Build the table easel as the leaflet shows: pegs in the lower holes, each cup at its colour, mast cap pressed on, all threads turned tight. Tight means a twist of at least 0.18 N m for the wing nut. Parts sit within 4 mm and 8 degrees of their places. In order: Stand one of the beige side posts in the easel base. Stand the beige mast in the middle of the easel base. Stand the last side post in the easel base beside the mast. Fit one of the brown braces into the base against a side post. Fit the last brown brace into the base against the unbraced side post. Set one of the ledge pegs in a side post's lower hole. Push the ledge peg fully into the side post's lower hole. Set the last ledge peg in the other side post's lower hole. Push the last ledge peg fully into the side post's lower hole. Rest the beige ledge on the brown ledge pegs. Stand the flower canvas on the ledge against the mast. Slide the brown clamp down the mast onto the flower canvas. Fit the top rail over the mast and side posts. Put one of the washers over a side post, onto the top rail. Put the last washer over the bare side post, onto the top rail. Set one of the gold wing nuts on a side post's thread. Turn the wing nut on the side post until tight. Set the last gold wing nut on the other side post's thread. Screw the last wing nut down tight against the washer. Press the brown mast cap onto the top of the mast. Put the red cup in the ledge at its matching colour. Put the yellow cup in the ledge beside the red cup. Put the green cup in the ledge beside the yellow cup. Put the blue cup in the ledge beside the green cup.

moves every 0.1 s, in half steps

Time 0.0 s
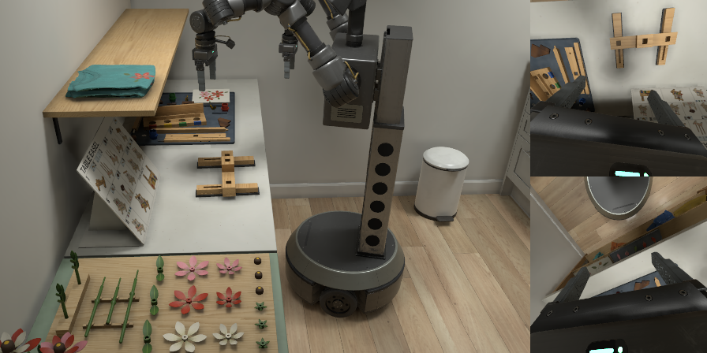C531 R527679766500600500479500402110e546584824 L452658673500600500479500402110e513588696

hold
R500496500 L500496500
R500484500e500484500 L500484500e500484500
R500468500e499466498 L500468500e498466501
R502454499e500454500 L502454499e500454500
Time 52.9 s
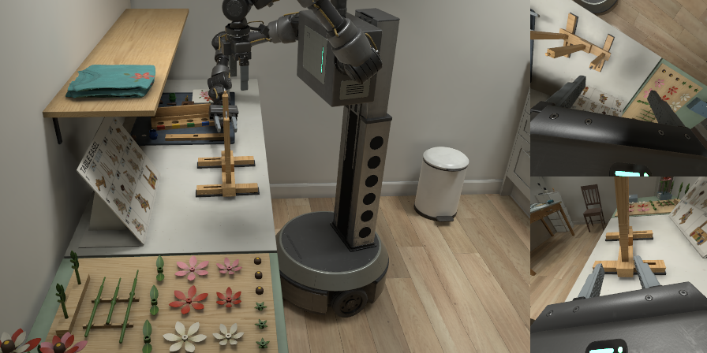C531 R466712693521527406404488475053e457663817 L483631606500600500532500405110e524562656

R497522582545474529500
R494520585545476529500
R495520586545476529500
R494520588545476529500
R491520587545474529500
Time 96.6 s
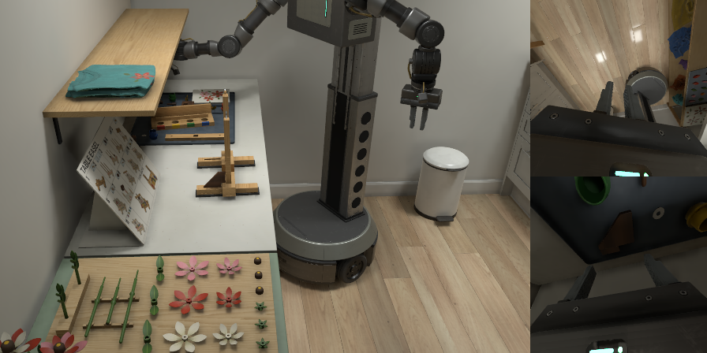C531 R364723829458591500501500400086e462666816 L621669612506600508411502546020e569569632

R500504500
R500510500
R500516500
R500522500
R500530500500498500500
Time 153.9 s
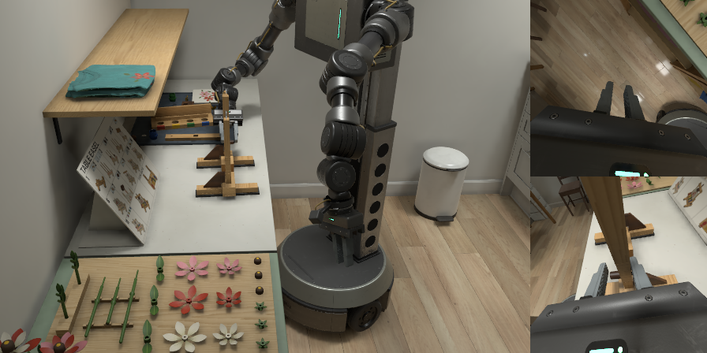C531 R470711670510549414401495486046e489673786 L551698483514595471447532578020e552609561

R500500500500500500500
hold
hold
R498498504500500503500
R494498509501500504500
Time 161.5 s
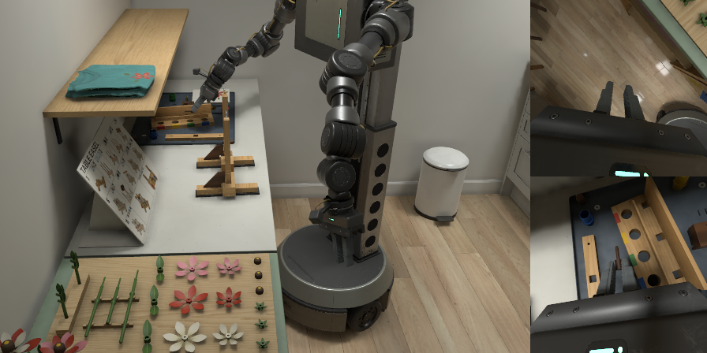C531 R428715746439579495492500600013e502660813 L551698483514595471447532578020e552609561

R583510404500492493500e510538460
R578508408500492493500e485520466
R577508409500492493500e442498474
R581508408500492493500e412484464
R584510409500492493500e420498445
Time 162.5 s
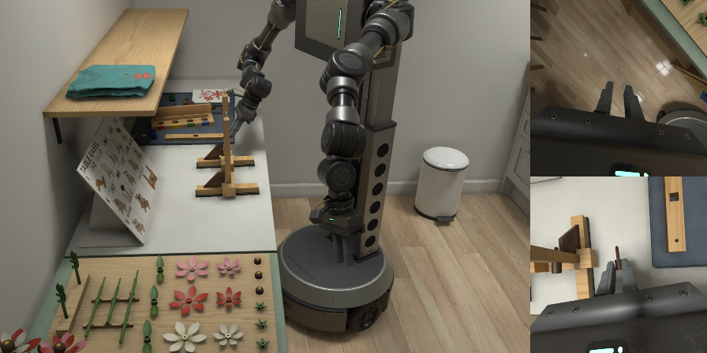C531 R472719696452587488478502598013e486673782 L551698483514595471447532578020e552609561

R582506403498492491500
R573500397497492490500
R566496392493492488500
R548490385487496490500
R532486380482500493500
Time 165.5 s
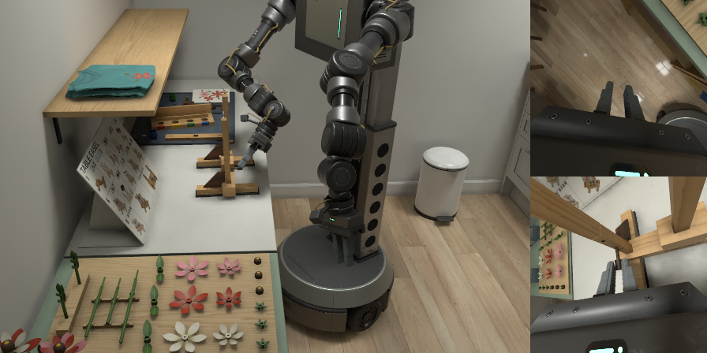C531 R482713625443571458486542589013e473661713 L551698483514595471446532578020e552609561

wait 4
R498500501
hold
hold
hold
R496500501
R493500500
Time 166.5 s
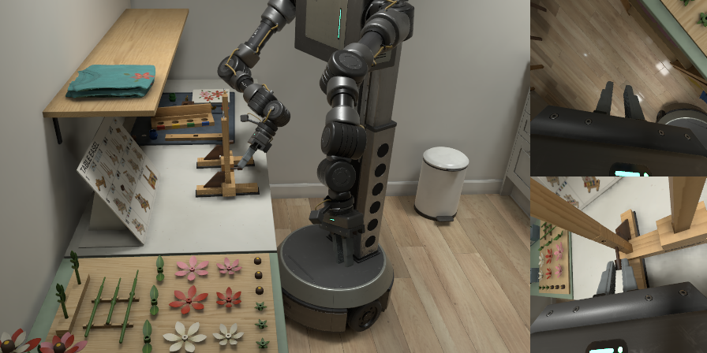C531 R482713625443571458486542589013e473661713 L551698483514595471447532578020e552609561

R490500500
R487500500
R484500499
R484500499
R484500499
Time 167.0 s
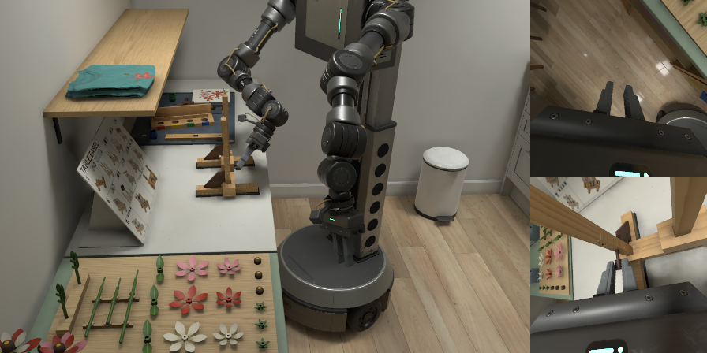C531 R480713625444571457486543589013e473661714 L551698483514595471446532578020e552609561

R482502499500502503500
R498500501500500500500
R501500502500500500500
hold
hold
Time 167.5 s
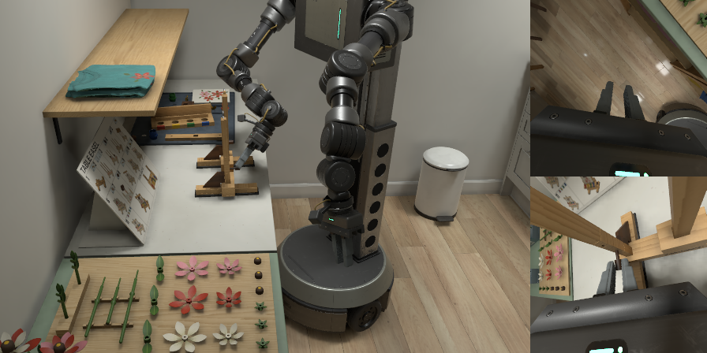C531 R480713625444571457486543589012e472660714 L551698483514595471447532578020e552609561

hold
hold
R500500500
hold
hold
R500500500500502503513
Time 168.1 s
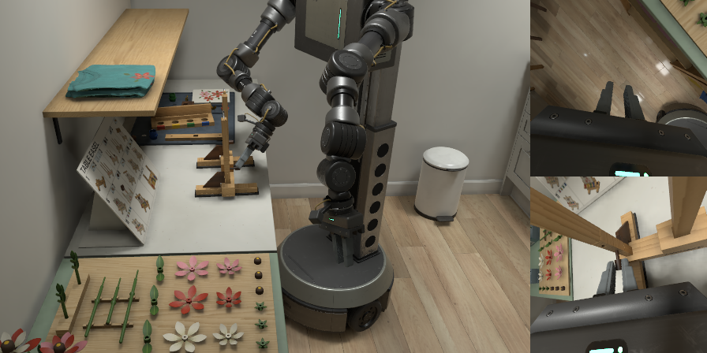C531 R480713625444571457486543589012e472660714 L551698483514595471447532578020e552609561

hold
hold
hold
hold
hold
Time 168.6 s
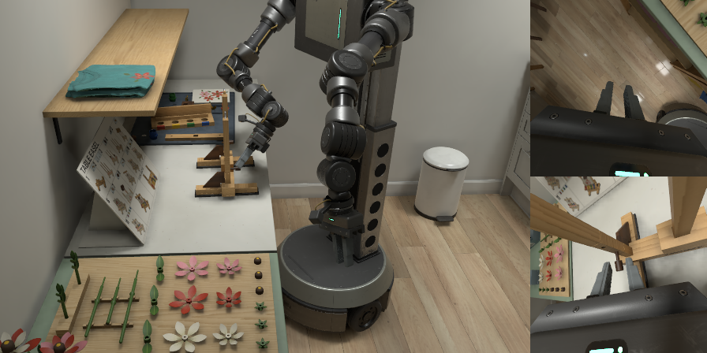C531 R480713625442570458486542589025e472660713 L551698483514595471447532578020e552609561

R502498503 L498500501497502500540
R508490507 L496504501493504498540
R519486515500498497500 L492508503486508495540
R535488533500496497500 L485512506477514493540
R550494550502492496500 L476512508466520488531
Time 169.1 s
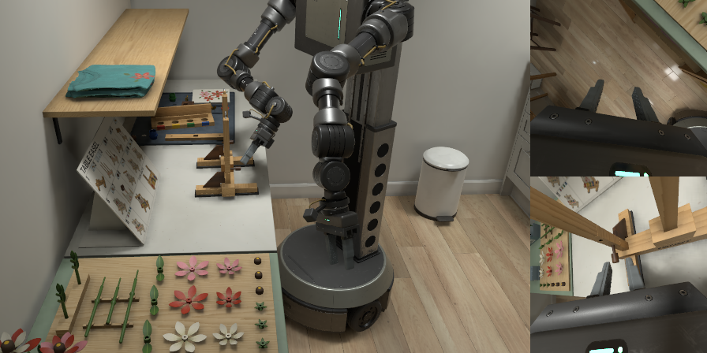C531 R485711630444571457485542589025e472661716 L549700483514590458454544577058e543612568

R560508562502488496500 L470516510456526485500
R560518562502486493500 L468516511452530483500
R542516546502490496500 L468516511451530482500
R528512527502494496500 L467518513449530483500
R513504510 L467522513451530485500
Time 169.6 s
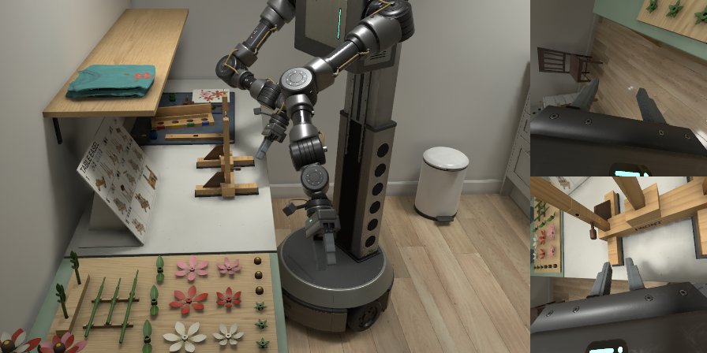C531 R497714641451574453479542588025e470663722 L540704486509562422482578559068e527632595

L465518514451530485500
R500500500 L463514518451530485500
L462510526451532485500
L461504535450532488500
L461498547449532489500
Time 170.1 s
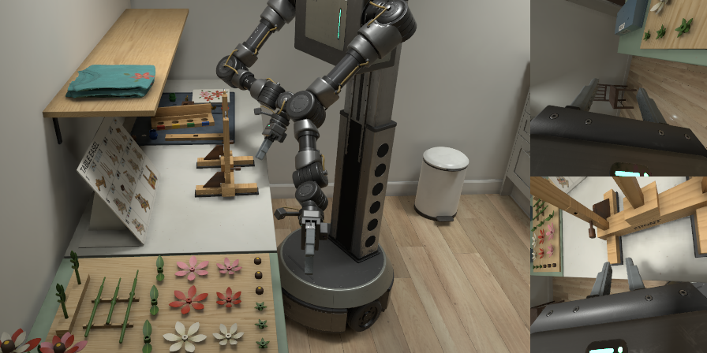C531 R497714641452574454479542588025e471663723 L530706493490523403505597522068e534656613

L459488559450532490500e558572544
L458482570450534490500e562566538
L457476575450534490500
L459478579451534492500
L459476581451536492500
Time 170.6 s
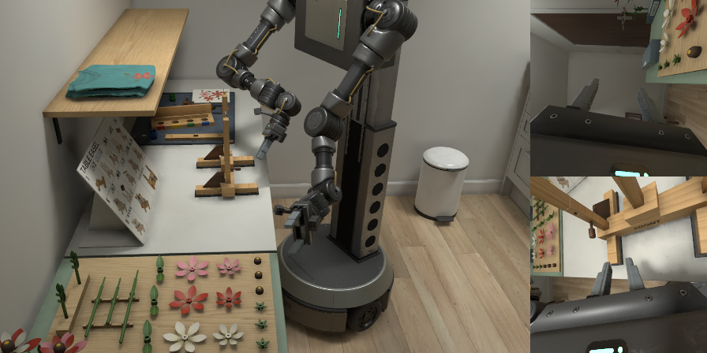C531 R497714641452574454479542588025e471663723 L520702510464487408514597481068e550673623

L460476583453536491500
L460476586450536490500
L460476586451534492500
L463478586451534492500
L461480585453536491500
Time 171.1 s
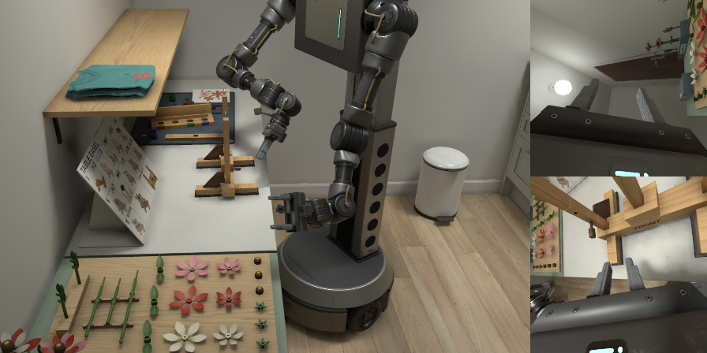C531 R497714641452574454479542588025e471663723 L507695535434454440507575435068e570682617

L466484581454536489500e569492415
L470490576457534490500e555482418
L473496571460534490500e544480432
L474498568463534491500
L470500570463538488500
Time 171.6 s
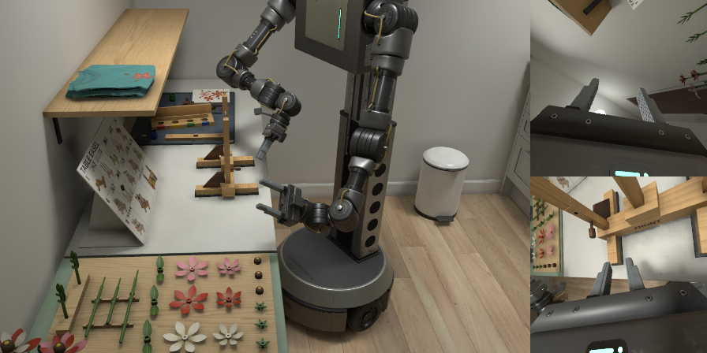C531 R497714641451574454479542588025e471663723 L499693553419446478490550414068e583678599

L469504571462540486500
L470510570459542486500
L470512570459542486500
L472512572461542485500
L473514573461544485500
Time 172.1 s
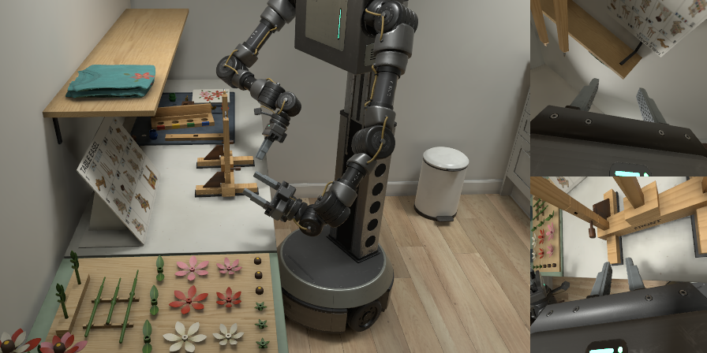C531 R497714641451574454479542588025e471663723 L491695573414459532458518411068e582670585

L473514573461544485500
L473516571461542485500
L475516569461542485500
L476516568461542485500
L479518569461544485500
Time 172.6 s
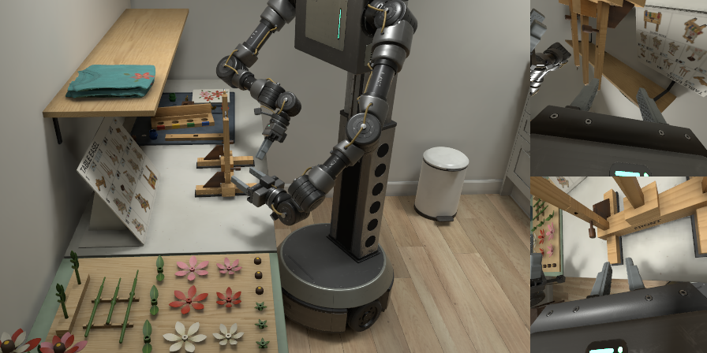C531 R497714641451574454479542588025e471663723 L484699591431488572428497430068e572658576

L479518569461544485500
L480516566461542485500
L480518563461542485500
L480516563459544486500
L480518560459542486500
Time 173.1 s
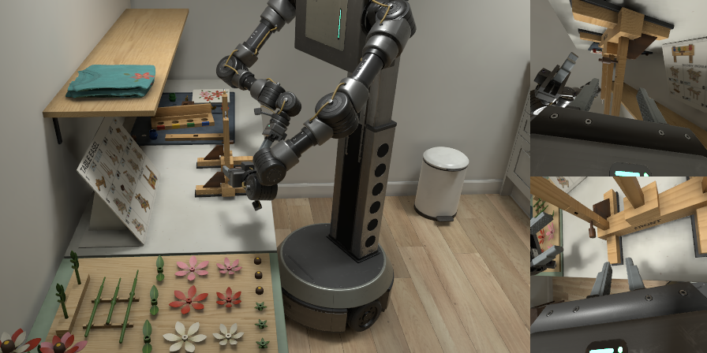C531 R497714641451574454479542588025e471663723 L479704608464525590407488466068e553643575

L482518556462540486500
L483516553465540487500
L487510540472532489500
L492506526480520493500
L497504512489510496500
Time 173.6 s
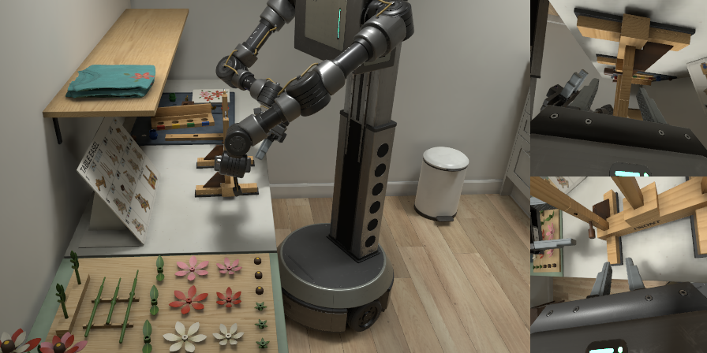C531 R497714642452574453479542588025e471663723 L475707619492550587400492495068e533631585

R502500499
hold
hold
L501502504
L500504510
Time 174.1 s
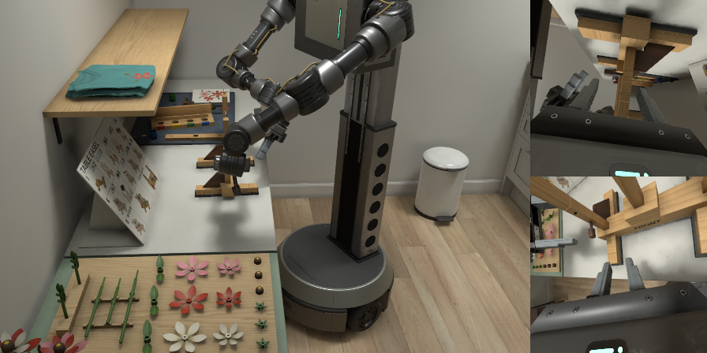C531 R497714641452574454479542588025e471663723 L476707619493550586400493496068e532631586

L501510517
L501514524
L500516530
L501516532498500501496
L501514524
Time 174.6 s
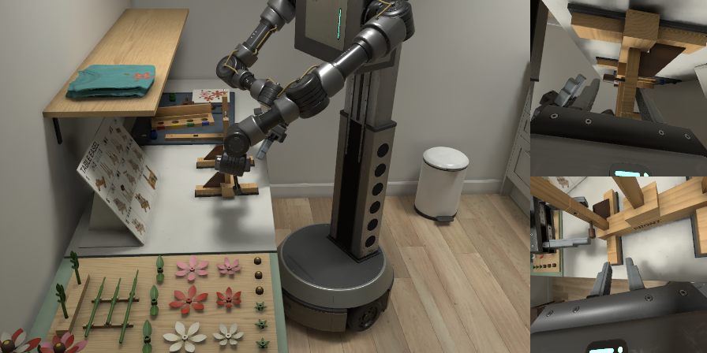C531 R497714641451574454479542588025e471663723 L476711626493550586400492496064e533634588

L499508516500500500487
L498504507
L497502502501500502492
L496502501
L496502501498500501492
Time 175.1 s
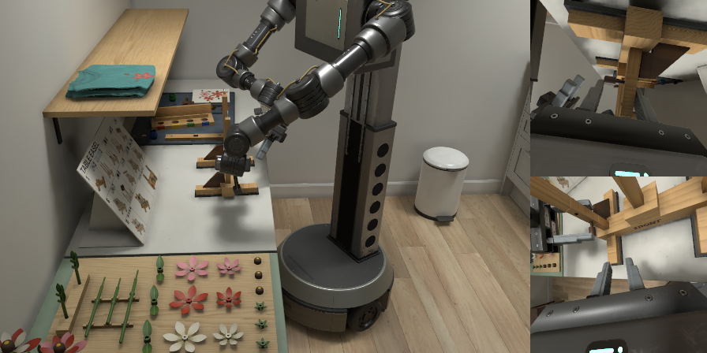C531 R497714641451574454479542588025e471663723 L475712627493550587400493496051e532635589

L493502500498500501500
L494504499498500501492
L494504499
L496504498500500500492
L494504499
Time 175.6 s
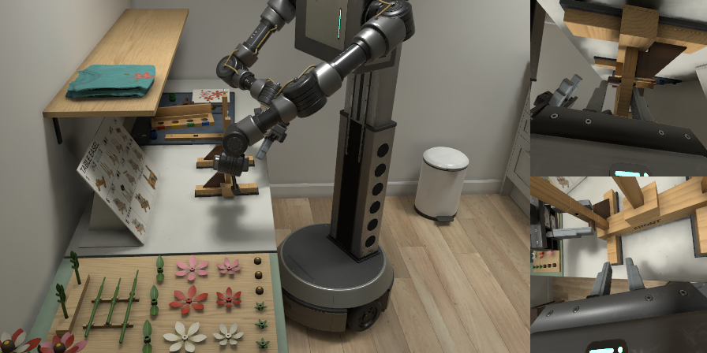C531 R497714642451574454479542588025e471663723 L474712627493550586400493496038e531635591

L496504498
hold
hold
L497504500500500503506
L497504500500500503490
hold
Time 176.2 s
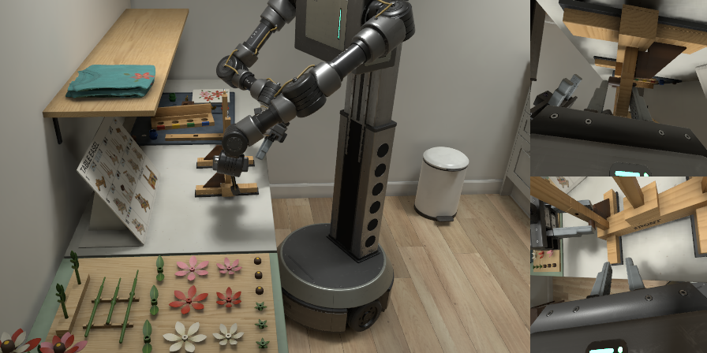C531 R497714641451574454479542588025e471663723 L474712627493550587400493496036e530635592

hold
hold
hold
hold
hold
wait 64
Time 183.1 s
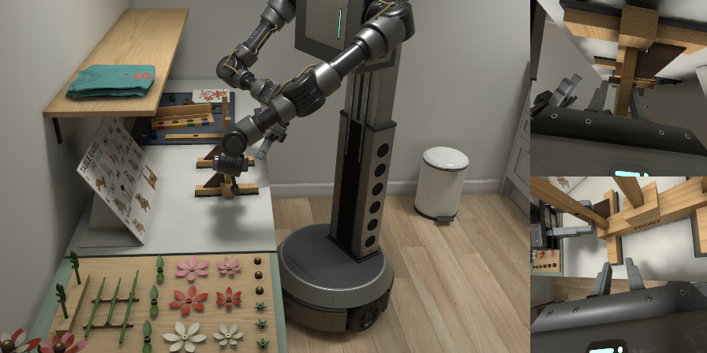C531 R497714641451574454479542588025e471663723 L474712627493550587400494496036e530635592

L500500500500500500500
hold
hold
hold
hold
L500500500500500503516
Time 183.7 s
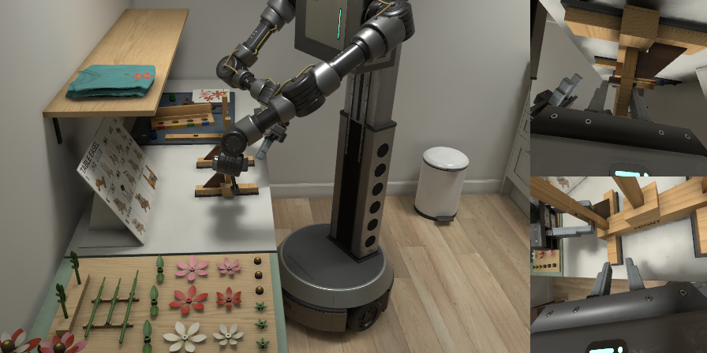C531 R497714641451574454479542588025e471663723 L474712627494550587400495496036e530635592

hold
hold
hold
hold
hold
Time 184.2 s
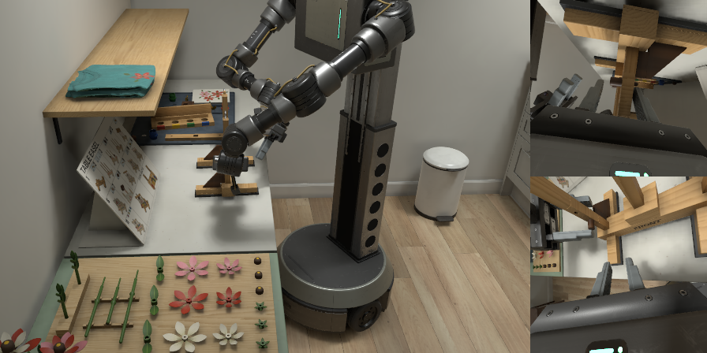C531 R497714641451574454479542588025e471663723 L474712627493550586400494496052e530635591

R503502498 L499500498
R508504491501500502500 L498498491500500503500
R518510481503500500500 L500492480
R531520469506502501500 L502482466
R541526459507502500500 L504476459
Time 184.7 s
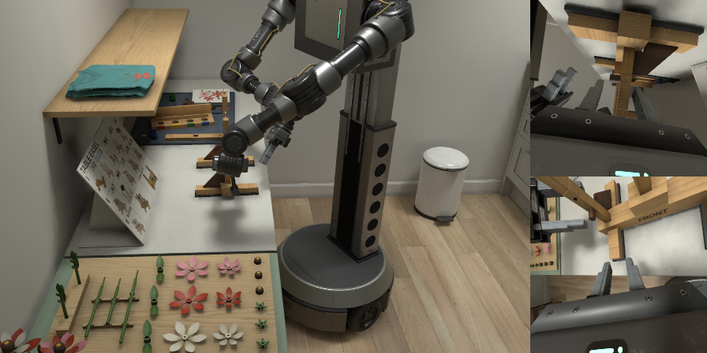C531 R502717637451575456479539590025e475665719 L474709622493550586400492496052e531633590

R551530451508502501500 L504476459
R546528455507502500500 L503480468
R534520469506502501500 L501488482
R519510483 L501496494
R510504493 L500500500
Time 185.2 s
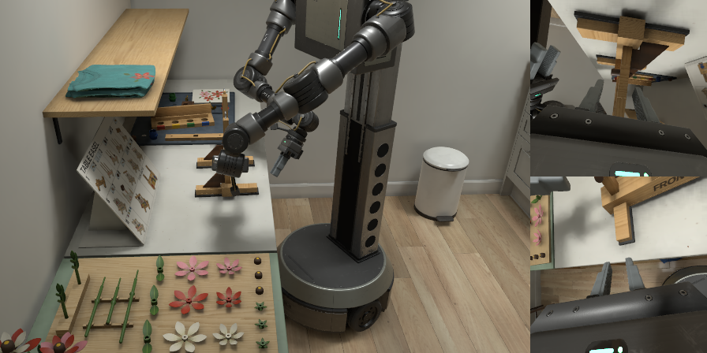C531 R510722628450577461481534592025e488668708 L474706616493550586400492496052e531630587

hold
hold
hold
hold
L501498502
L503498500498500501500
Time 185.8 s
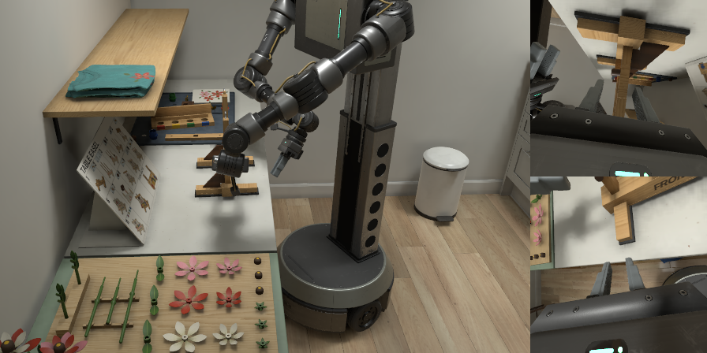C531 R510722628450577460481534592025e488668707 L474706616493550586400492496052e531630587

L510492497
L527480492494500502500
L547464492491502504500
L565444496487504510500e601482401
L574428512488504514500e625490403
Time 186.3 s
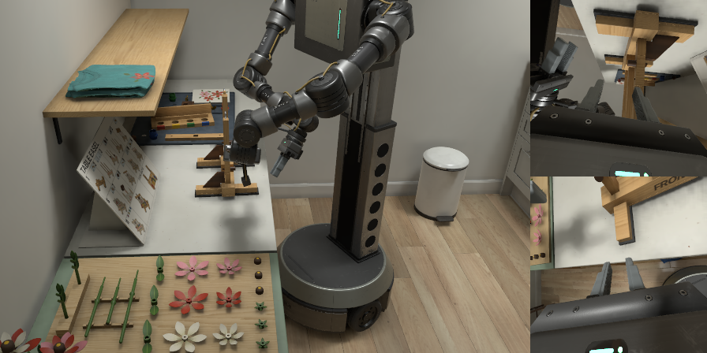C531 R510722628450577460481534592025e488668708 L485697616491556582401487498052e545626571

L575418529489506518500e622492420
L571418547492506519500
L565420556495506519500
L554434552498504517500
L539452538498504511500
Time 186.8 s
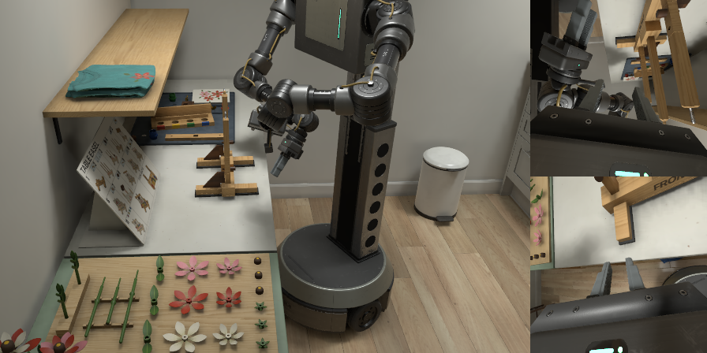C531 R510722628450577460481535592025e488668708 L502678627485560579404471503052e571624556

L523472523500504507500
L510486510
hold
hold
hold
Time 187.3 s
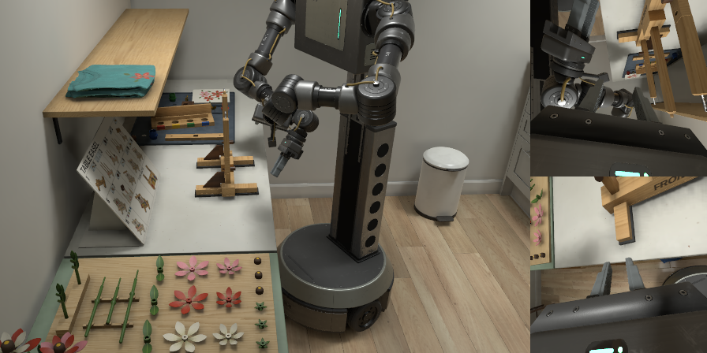C531 R510722628450577460481534592025e488668707 L504675629484559579405469505052e574624555

R500496500 L500496500
R500484500e501484502 L500484500e499482498
R500466500e501468502 L498466501e500464500
R500454503e501458502 L500454503e500454500
R500452503e500460503 L501452502e500456500
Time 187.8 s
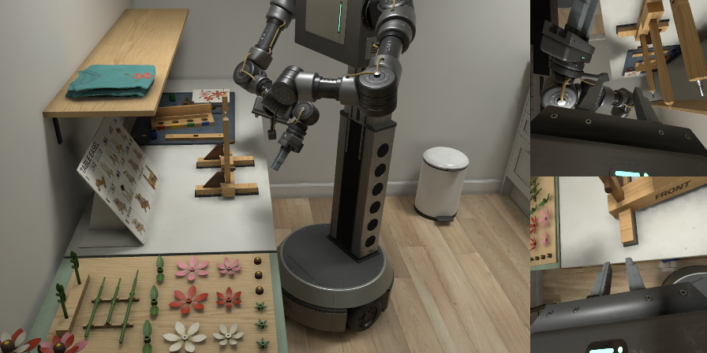C531 R510715628450577460480535592025e488663708 L504668629485559579405469505052e574618555

R500456500e501460502 L500456500e502458499
R500470500e502460499 L500470500e501464502
Re500476497
hold
hold
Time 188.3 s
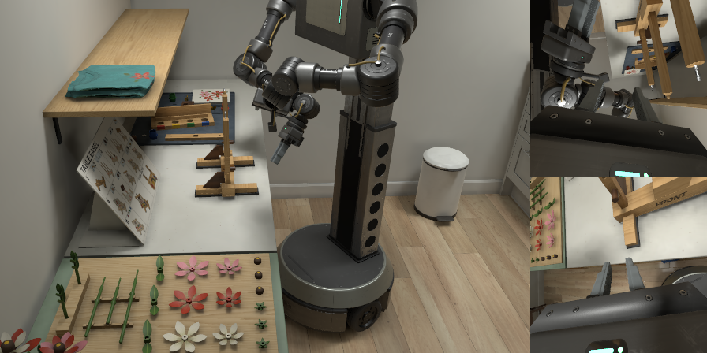C531 R510710628450577461481534592025e488656707 L504663629485559579405469505052e574611555

hold
hold
B500500501
B500500506
B500500515
B500500525
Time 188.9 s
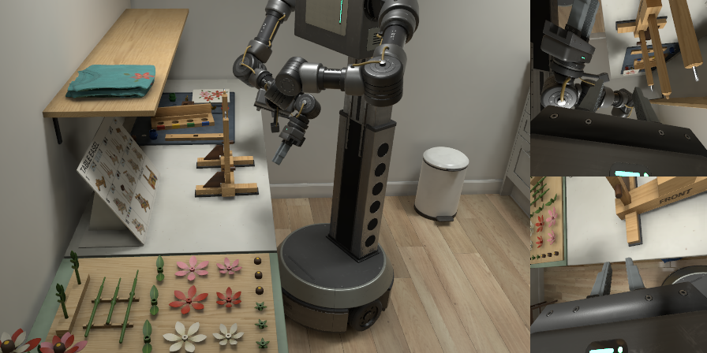C531 R512710626451577459478535591025e488656706 L506663627482559579405469502052e577611555

L503500498 B500500535
R503500498 L503500498500498500500 B500500544
B500500551
B500500557
L500498500 B500500564
